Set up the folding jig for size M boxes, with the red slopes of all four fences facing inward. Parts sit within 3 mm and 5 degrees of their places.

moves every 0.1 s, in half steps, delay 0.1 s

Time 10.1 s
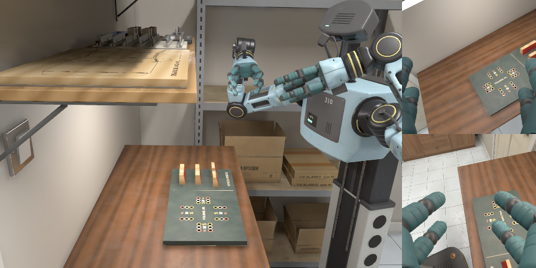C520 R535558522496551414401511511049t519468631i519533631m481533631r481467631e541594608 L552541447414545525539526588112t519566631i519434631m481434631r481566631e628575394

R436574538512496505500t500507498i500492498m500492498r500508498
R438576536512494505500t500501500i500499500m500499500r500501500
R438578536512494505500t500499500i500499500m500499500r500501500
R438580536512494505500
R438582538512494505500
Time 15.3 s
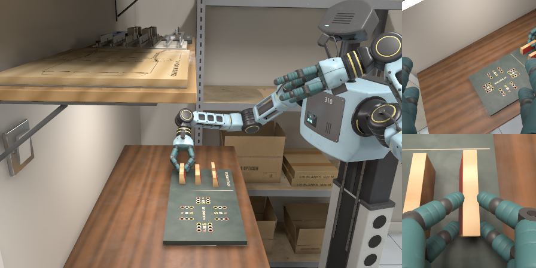C520 R483643548502571429400500497011t519488631i519515631m481516631r481484631e556612608 L552541447414545525539526588112t519566631i519434631m481434631r481566631e628575394

R503428495
R504428484
R505444463499500498500
R509466439
R511484413
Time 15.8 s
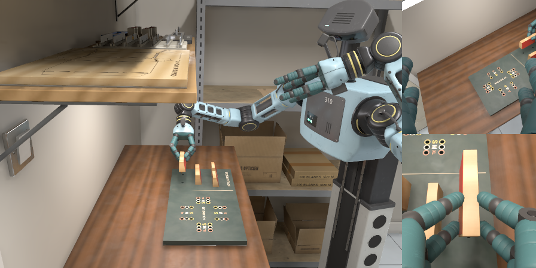C520 R484629542502571429400501497011t519488631i519515631m481516631r481484631e552610607 L552541447414545525539526588112t519566631i519434631m481434631r481566631e628575394

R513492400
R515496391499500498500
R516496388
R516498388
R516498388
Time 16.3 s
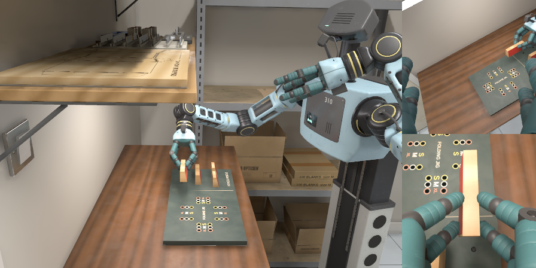C520 R486628518503571430400502497011t519488631i519515631m481516631r481484631e547612594 L552541447414546524539526588112t519566631i519434631m481434631r481566631e628575394

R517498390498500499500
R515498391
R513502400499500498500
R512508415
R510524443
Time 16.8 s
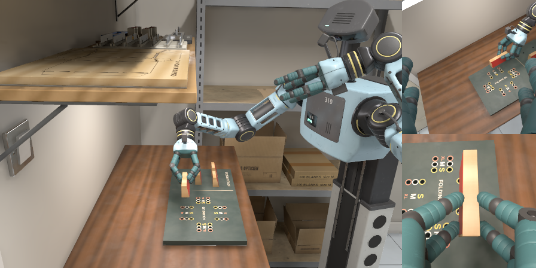C520 R489628496505571430400503497011t519488631i519515631m481516631r481484631e544612582 L552541447414545524539526588112t519566631i519434631m481434631r481566631e628575394

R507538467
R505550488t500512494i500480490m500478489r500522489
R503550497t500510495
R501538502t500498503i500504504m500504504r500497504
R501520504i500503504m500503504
